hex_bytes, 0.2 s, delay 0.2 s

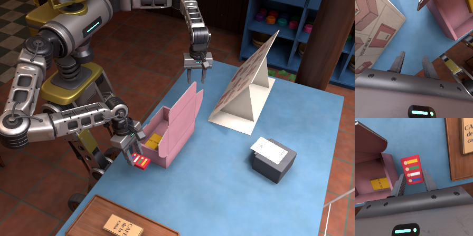R -133 910 730, 22 97 -13, -48 -1 -88, 44. L 89 861 1098, 0 100 0, -100 0 -7, 46. Base. Camera 1023, 1 70 71, 100 -1 0

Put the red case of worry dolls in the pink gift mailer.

88A5697E77F180181DB0880080080080080080094B800800800
